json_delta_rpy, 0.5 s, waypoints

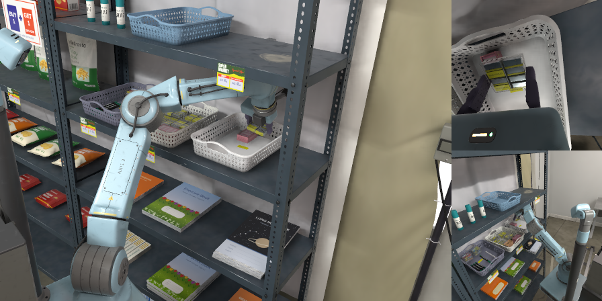R 631 2 63, 43 16 -89, 18 -98 -9, 63. Base. Camera -257 -761 574, 61 65 -45, 74 -67 5

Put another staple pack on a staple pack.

{"arm": {"position": {"x": -30.9, "y": 144.6, "z": 54.1}, "rotation": {"roll": 9.2, "pitch": -24.2, "yaw": -2.3}, "grip": 0.74}, "base": {"forward": 0.0, "left": 0.1, "turn_left": 0.0}}
